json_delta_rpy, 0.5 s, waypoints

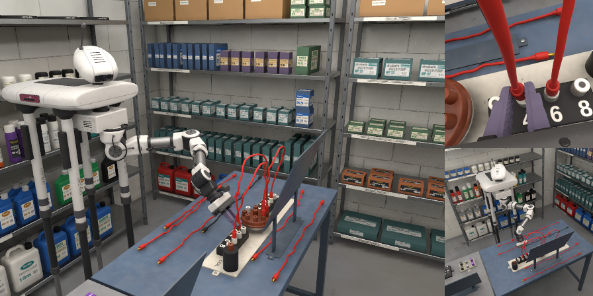R 918 -77 103, 72 -1 -69, -1 -100 0, 15. Base. Camera 1472 -1234 835, -45 84 -31, 88 47 -1

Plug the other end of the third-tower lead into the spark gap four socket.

{"arm": {"position": {"x": -1.0, "y": -0.2, "z": -10.6}, "rotation": {"roll": -0.1, "pitch": -0.3, "yaw": 0.0}, "grip": 0.00}, "base": {"forward": 0.3, "left": 0.2, "turn_left": 0.0}}
